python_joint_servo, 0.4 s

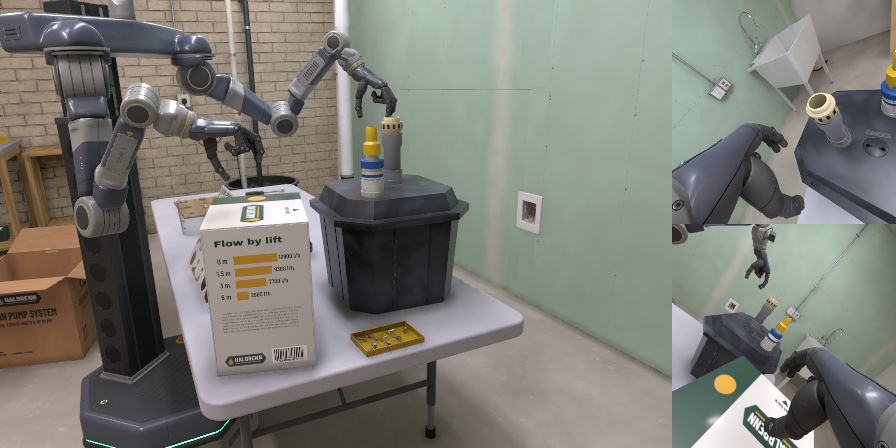R joints 43 14 -26 128 55 -91 -32, 420 -140 935, 30 29 -91, 66 63 42, 67, tips 15 6 125, 24 88 125, 7 87 125, -10 40 66, -21 39 59. L joints 45 66 -31 81 40 -98 1, 580 377 1006, 0 0 -100, -100 -2 0, 72, tips 15 -4 124, 24 -91 125, 7 -90 125, -10 -40 66, -21 -39 60. Torso joints 510. Base. Camera 989 -1083 1107, -34 90 -28, 94 34 -4
right.servo_j([0.759, 0.241, -0.462, 2.225, 0.963, -1.592, -0.554])
right.gripper.move(0.067)
right.move_thumb(0.015, 0.006, 0.125)
right.move_index(0.024, 0.088, 0.125)
right.move_middle(0.007, 0.087, 0.125)
right.move_ring(-0.010, 0.040, 0.066)
right.move_little(-0.021, 0.039, 0.059)
left.servo_j([0.783, 1.149, -0.538, 1.410, 0.703, -1.706, 0.022])
left.gripper.move(0.072)
left.move_thumb(0.015, -0.004, 0.124)
left.move_index(0.024, -0.091, 0.125)
left.move_middle(0.007, -0.090, 0.125)
left.move_ring(-0.010, -0.040, 0.066)
left.move_little(-0.021, -0.039, 0.060)
torso.move(0.510)
base.move(0.000, 0.000, 0.000)

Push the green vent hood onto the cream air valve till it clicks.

right.move_thumb(0.016, 0.005, 0.124)
right.move_index(0.024, 0.087, 0.126)
right.move_middle(0.006, 0.087, 0.124)
left.servo_j([0.982, 1.028, -0.526, 1.525, 0.671, -1.725, -0.010])
left.move_thumb(0.015, -0.003, 0.124)
left.move_middle(0.007, -0.091, 0.125)
left.move_little(-0.021, -0.040, 0.059)
